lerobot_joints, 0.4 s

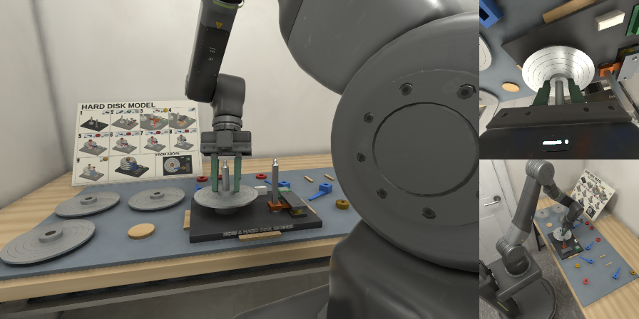R joints -8 44 90 14 68 24, 452 43 78, -39 18 -90, -41 -91 0, 36. Torso joints 476. Base. Camera -23 175 261, 92 -32 -24, -34 -94 -3
{"j1.pos": -7.9, "j2.pos": 44.1, "j3.pos": 90.4, "j4.pos": 14.4, "j5.pos": 68.0, "j6.pos": 24.3, "grip.pos": 32, "t1.pos": 475.9, "forward.pos": 0.0, "left.pos": 0.0, "turn_left.pos": 0.0}

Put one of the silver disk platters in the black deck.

{"j1.pos": -7.8, "j2.pos": 46.2, "j3.pos": 90.7, "j4.pos": 14.7, "j5.pos": 65.6, "j6.pos": 23.6, "grip.pos": 22, "t1.pos": 476.0, "forward.pos": -0.1, "left.pos": 0.0, "turn_left.pos": 0.0}
